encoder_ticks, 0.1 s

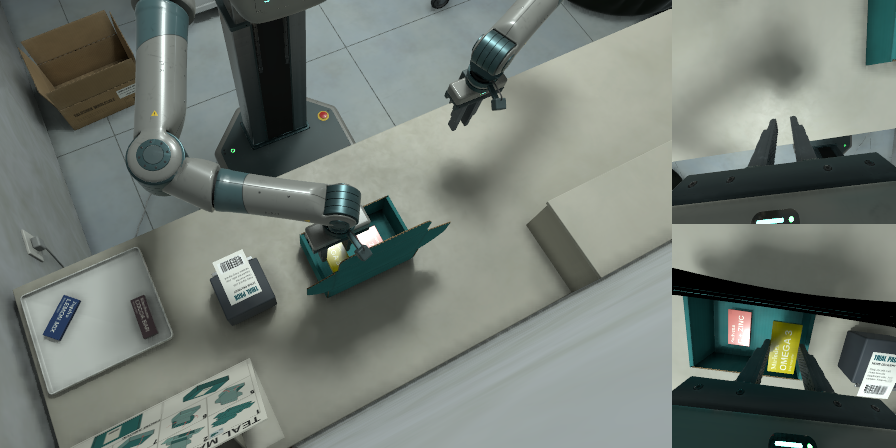R joints 80 28 -88 86 81 -86 58, 666 -142 960, 0 0 -100, 0 -100 0, 49. L joints 91 56 -101 122 85 -81 67, 502 285 996, 0 0 -100, 0 -100 0, 24. Torso joints 800. Base. Camera 982 -347 2084, -31 20 -93, 43 90 5
2958,2366,1043,3029,2971,1064,2710,49,3079,2684,901,3441,3011,1124,2809,24,800,0,0,2048

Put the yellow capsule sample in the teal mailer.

2904,2328,1029,2984,2926,1113,2711,39,3079,2684,902,3441,3012,1124,2810,24,800,0,0,2048
